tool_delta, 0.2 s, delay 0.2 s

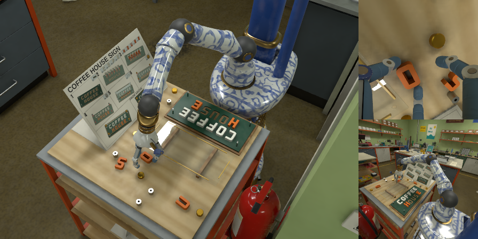R -124 1173 734, -12 97 -22, -99 -12 2, 65, tips 0 -41 146, 36 20 147, -35 20 147. Base. Camera 1209, 1 79 62, 100 -1 0

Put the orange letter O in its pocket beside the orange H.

R500500499500500500488t500509500i500500500m507496500 B500500500
